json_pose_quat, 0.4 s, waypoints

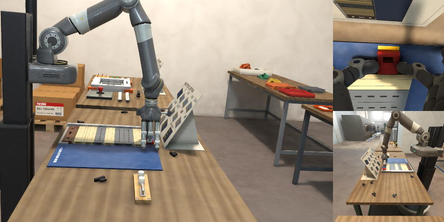R 504 -152 12, 0 -5 -100, -9 -99 5, 32, tips 0 -30 158, 30 106 171, 0 26 160, -30 109 169. Base. Camera 202 -1706 541, 23 95 -23, 97 -22 9
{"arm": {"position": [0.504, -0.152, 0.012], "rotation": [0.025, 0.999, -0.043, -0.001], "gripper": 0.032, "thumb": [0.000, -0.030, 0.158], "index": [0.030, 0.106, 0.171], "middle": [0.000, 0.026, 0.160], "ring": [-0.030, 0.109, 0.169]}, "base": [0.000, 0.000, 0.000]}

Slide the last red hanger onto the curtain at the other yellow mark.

{"arm": {"position": [0.505, -0.151, 0.012], "gripper": 0.037, "thumb": [0.000, -0.033, 0.158], "middle": [0.000, 0.029, 0.160], "ring": [-0.030, 0.110, 0.169]}}
